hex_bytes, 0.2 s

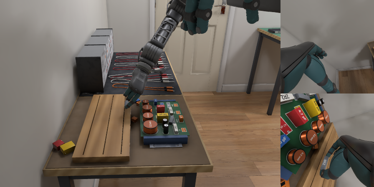R -56 454 814, -55 83 4, -4 2 -100, 26, tips 15 19 124, 16 75 126, 7 45 63, -11 44 55. L 118 55 339, 0 100 0, 90 0 43, 96, tips 15 12 123, 21 -106 124, 4 -106 125, -13 -107 122. Base. Camera 514, 0 45 89, 100 1 0

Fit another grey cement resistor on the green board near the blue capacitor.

7E680581E80B9BA7F3E3C800800800800800800800800800800800800800800800800800800000800800800800800800800800800800800800800800800
